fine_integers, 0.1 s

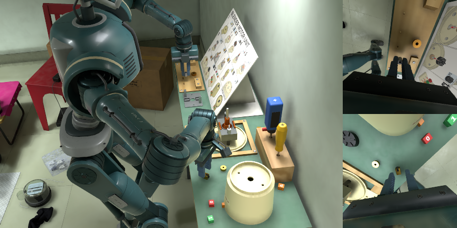R 329 -243 844, 0 0 -100, -61 -79 0, 30. L 332 316 856, 1 1 -100, 100 -4 0, 12. Base. Camera 217 -1039 1734, 2 78 -63, 99 -8 -7
32866,-24285,84375,29704,-10104,57,2963,33219,31615,85612,-22642,-21768,-120,1194,0,0,0

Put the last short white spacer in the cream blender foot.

32884,-24291,84387,29706,-10104,54,2963,34578,27110,87323,-23315,-21061,-102,39,-10,-14,1
